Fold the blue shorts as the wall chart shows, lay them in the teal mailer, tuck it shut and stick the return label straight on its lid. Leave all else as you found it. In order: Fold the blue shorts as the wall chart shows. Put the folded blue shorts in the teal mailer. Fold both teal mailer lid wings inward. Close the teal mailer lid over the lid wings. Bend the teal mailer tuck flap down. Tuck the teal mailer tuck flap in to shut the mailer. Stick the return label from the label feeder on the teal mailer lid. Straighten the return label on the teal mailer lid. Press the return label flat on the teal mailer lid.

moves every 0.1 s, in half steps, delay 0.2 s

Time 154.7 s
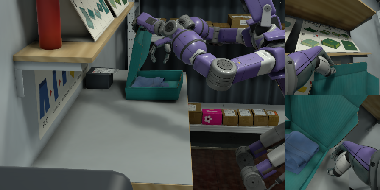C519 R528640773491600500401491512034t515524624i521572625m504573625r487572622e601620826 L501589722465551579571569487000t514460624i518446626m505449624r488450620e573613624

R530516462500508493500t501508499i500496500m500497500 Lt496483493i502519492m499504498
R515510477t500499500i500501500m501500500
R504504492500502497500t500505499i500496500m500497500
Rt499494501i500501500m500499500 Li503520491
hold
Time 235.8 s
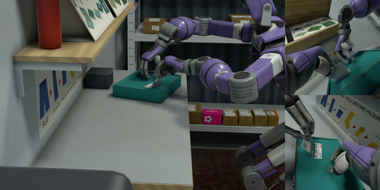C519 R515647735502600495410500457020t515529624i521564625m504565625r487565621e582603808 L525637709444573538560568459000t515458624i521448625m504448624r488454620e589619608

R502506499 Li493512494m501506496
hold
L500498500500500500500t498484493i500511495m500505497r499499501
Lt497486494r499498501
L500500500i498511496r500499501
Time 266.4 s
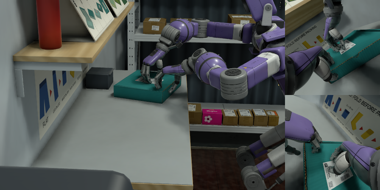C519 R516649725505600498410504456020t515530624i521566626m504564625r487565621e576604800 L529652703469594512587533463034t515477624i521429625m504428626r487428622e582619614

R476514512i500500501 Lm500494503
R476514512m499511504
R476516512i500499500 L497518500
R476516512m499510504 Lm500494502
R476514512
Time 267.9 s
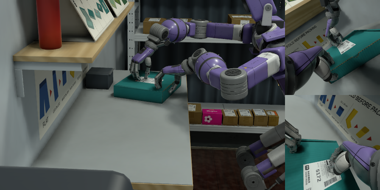C519 R504648733505600498410504456022t515530624i521564626m504568627r487565621e576604799 L529652703470594512587533463034t515477624i521429625m504428625r487428622e583619614

R506516525m499503501
R506516525m500500501
R507516527m500497500
R507516524m500496500 Lm500496502
R507514524m499494499
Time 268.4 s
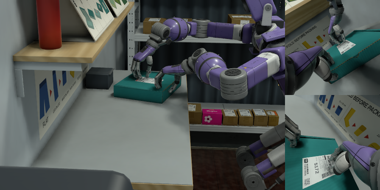C519 R506648739505600498410503457024t515529624i521564626m504573628r487565621e579605804 L529652703470594512587533463033t515477624i521429625m504429625r487428622e583619614

R509514520m499494499
R515512514m500494499
R517510507
R520512501m500497500
R519512496
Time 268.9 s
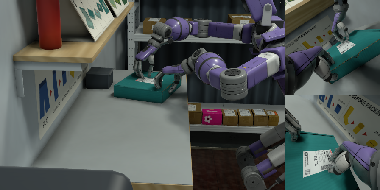C519 R509649743505600498410504457020t515529624i521564626m504565626r487565621e581605808 L529652703470594512587533463033t515477624i521429625m504429625r487428622e583619614

R518510495 Lm500496503
R519512492m500501501
R519512492
R519512492m501502501
R521512492
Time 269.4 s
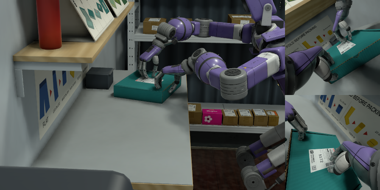C519 R514649742505600498410504457019t515529624i521564625m504562625r487565621e583605809 L529652703470594512587533463033t515477624i521429625m504429625r487428622e583619614

R521512492m501503501
R519512492
R519512492
R520512491m500502501
R521512492
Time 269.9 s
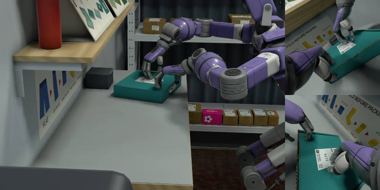C519 R519649739505600498410504457019t515529624i521564625m505564625r487565621e584605811 L529652703470594512587533463033t515477624i521429625m504429625r487428622e583619614

R521512492m499502501
R521512492
R519512492
R519512492
R520512493
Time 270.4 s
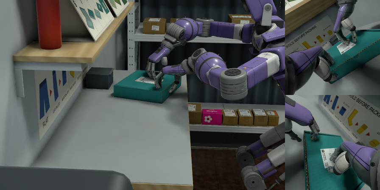C519 R524649737505600498410504457020t515529624i521564626m504565625r487565621e584605812 L529652703470594512587533463033t515477624i521429625m504429625r487428622e583619614

R521512492
R520512491i501500499
R519512492m501501501 Lm499496504
R521510492m501501502
R517510493i499500500
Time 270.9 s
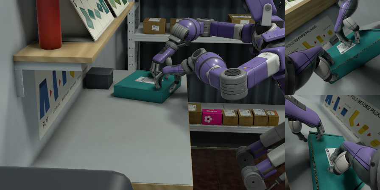C519 R529649735505600499410504457020t515529624i521564625m503565625r487565621e585605812 L529652703470594512587533463033t515477624i521429625m504429625r487428622e583619614

Ri499500501 Lm500495503
hold
L497518500m500495502
hold
R502510499 L497516500m500495502
R502506499 L497510500
R502502499m500503502 L497504500
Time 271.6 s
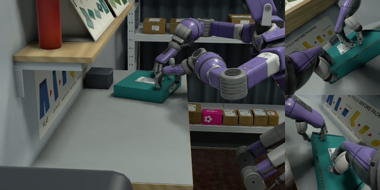C519 R531649734505600499410504457019t515529624i521564626m504564625r487565621e585605813 L529652703470594512587533463033t515477624i521429625m504429626r487428622e582619614

R500498500 L498500501
R500492500500498497500 L498492501
R500486500 L498486501
R501480502500502500500t500499500i500501500m500500499r500501500 L500480500t500501500i500499501m500501499r500499500
R502476506500504503500 L500478497m500503498
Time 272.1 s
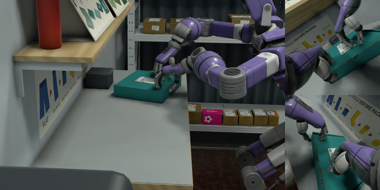C519 R531648734507600499410506456021t515529624i521564626m504566627r487565621e585604812 L528650703471595512588531463036t515477624i521429625m504424628r487428622e582618615

R500472517499506506500t500496500i500504500m500502499r500504500 L502476496t500504500i500497500m500501498r500497500
R499468530497508507500 L503474493
R500466542497510510500t500495500i500505500m500504499r500505500 L503472490501500502500t501504500i500496500m500497499r500496500
R503466552496512512500t500495500i500505500m500505500r500505500 L504472488t501504500i500496500m500496500r500496500
R503470557498514511500t500496500m500504500 L504474485501498502500t500504500i500496500m500496500r500496500
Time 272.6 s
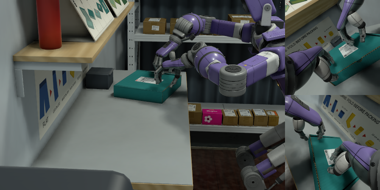C519 R531640739502600497408501461027t515526624i521568626m504568626r487569622e589601817 L529644702471595512587531463040t515481624i521426625m504426626r487425622e582615613

R503474559498516511500t500494500i500505500m500506500r500505500 L503474483t500505500i500496500m500495500r500496500
R502480562498518511500m500504500 L503474483501498502500i500496500r500497500
R503484567499518513500t500494500i500506500m500506500r500506500 L503476480500496500500t500504500i500496500m500496500r500496500
R503486574499518513500i500503500m500503500r500503500 L502478479500496500500t500504500i500496500m500497500r500496500e512480486
R503488581499520513500t500494500i500506500m500506500r500506500 L502478474498496501500t500504500i500496500m500496500r500496500
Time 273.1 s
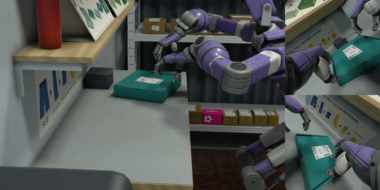C519 R532633755490599496404489475042t515518624i521575626m504576625r487576622e601601828 L530637698470594513588533464052t515487624i521419625m504419625r487419622e585611610

R505490580500520510500t500496500i500503500m500503500r500504500e557500533 L502480474498496501500t500504500i500496500m500496500r500496500
R503490584500520510500t500494500i500506500m500506500r500506500e561498531 L502480472500496500500t500504500i500496500m500496500r500496500
R503492584500518510500t500497500i500503500m500503500r500503500 L502482472501496502500t500504500i500496500m500496500r500496500
R504494583501516509500t500494500i500506500m500506500r500506500 L500484473501496502500t500503500
R504496583501516509500t500496500i500504500m500503500r500503500 L502486474500496500500t500504500i500497500m500497500r500497500
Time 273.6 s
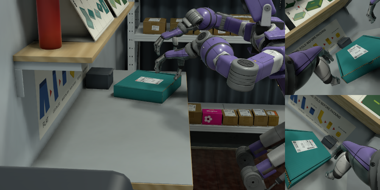C519 R532630777479598498403478493058t515510624i521583626m504583625r487584622e618602836 L530631691469594511589533468065t515493625i521413625m504413625r487413622e590607606

R504498578500516507500t500495500i500505500m500505500r500505500 L500486473500496500500
R503498574500514507500 L500488476500496500500t500503500i500497500m500497500r500497500
R503498567500512507500t500496500i500504500m500504500r500504500 L501490477
R501500546499508506500 L501494484
R501502522 L500498493
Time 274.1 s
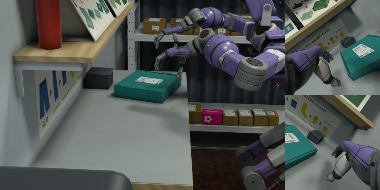C519 R533629798471596502405471507070t515504624i521589626m504590625r487590622e632603841 L530627684468594510589534471074t515497625i522409625m504409625r487408622e595606602

hold
R500500500
hold
hold
hold
hold
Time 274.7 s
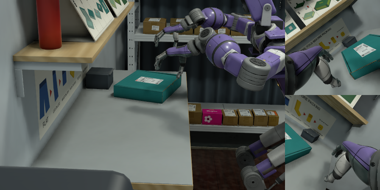C519 R534629802470595502405469509074t514502624i521592626m504591625r487592622e634603841 L530627682468594510590534471075t515498625i522408625m504408625r487408622e596606602

hold
hold
L502498499
hold
L500500500
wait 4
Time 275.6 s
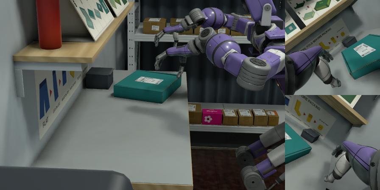C519 R534629802470595502405469509074t514502624i521592626m504591625r487592622e634603841 L530626682468594510590534471075t515498625i522408625m504408625r487408622e596606601

hold
hold
hold
hold
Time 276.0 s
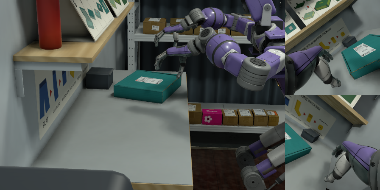C519 R534629802470595502405469509074t514502624i521592626m504591625r487592622e634603841 L530626682468594510590534471075t515498625i522408625m504408625r487408622e596606601

hold
hold
hold
hold
hold
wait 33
done
